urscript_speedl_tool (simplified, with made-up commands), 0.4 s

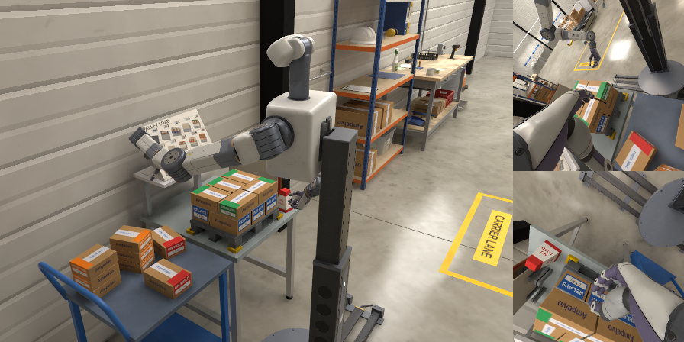R 165 986 1850, -71 17 68, 13 99 -12, 15, tips 15 32 124, 24 62 125, 7 62 125, -10 40 66, -21 39 60. L -380 772 1641, -5 99 12, -95 -2 -31, 96, tips 15 28 114, 21 -121 114, 4 -122 115, -13 -122 112, -28 -118 91. Base. Camera 1202, 0 41 91, 100 1 0

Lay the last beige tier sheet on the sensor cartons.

right: speedl(in_tool([0.000, 0.000, 0.000, 0.00, 0.00, 0.00]), a=5)
right: rq_move(215)
right: set_thumb([0.000, 0.000, 0.000])
right: set_index([0.000, 0.000, 0.000])
right: set_middle([0.000, 0.000, 0.000])
right: set_ring([0.000, 0.000, 0.000])
right: set_little([0.000, 0.000, 0.000])
left: speedl(in_tool([0.000, 0.000, 0.000, 0.00, 0.00, 0.00]), a=5)
left: rq_move(0)
left: set_thumb([0.000, 0.000, 0.000])
left: set_index([0.000, 0.000, 0.000])
left: set_middle([0.000, 0.000, 0.000])
left: set_ring([0.000, 0.000, 0.000])
left: set_little([0.000, 0.000, 0.000])
set_base([-0.004, -0.021, 0.490])
